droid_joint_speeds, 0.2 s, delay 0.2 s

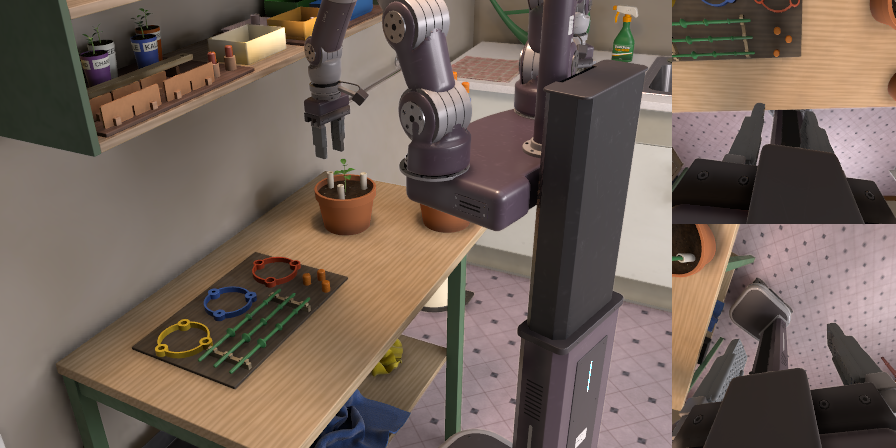R joints 72 -4 20 135 0 29 -36, 130 -405 401, 0 0 -100, -58 -82 0, 94. L joints -7 18 13 118 0 31 9, 387 152 377, 0 0 -100, 4 -100 0, 43. Torso joints 922. Base. Camera -712 1148 977, 65 -59 -47, -69 -72 -6

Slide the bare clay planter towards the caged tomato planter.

[0.00, 0.00, 0.00, 0.00, 0.00, 0.00, -0.01, 0.00, -0.31, 0.52, -0.01, -0.51, -0.01, 0.02, 1.02, 0.72, 0.000, 0.000, 0.000, 0.00]
